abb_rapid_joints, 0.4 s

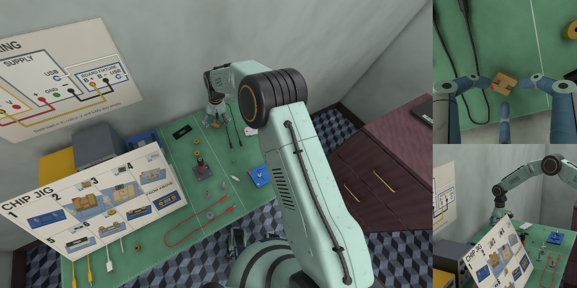R joints -27 55 66 -4 52 -45, 547 291 28, -1 0 -100, 27 96 0, 52, tips 0 -34 135, 29 17 136, -29 17 136. Torso joints 277. Base. Camera 38 219 709, 49 7 -87, 13 -99 0
MoveAbsJ [-26.8,55.1,66.3,-4.1,52.1,-45.4], vmax, fine, tool0;
g_MoveTo 52.2;
Set_thumb [0.0,-34.4,135.2];
Set_index [29.4,17.0,135.6];
Set_middle [-29.5,17.0,135.6];
Set_torso [276.7];
Set_base [0.0,0.0,0.0];

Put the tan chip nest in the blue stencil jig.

MoveAbsJ [-26.8,57.5,65.4,-4.2,50.4,-45.8], vmax, fine, tool0;
g_MoveTo 52.0;
Set_thumb [0.0,-34.3,135.2];
Set_index [29.4,17.1,135.3];
Set_middle [-29.4,17.1,135.3];
Set_base [0.0,-0.2,0.0];
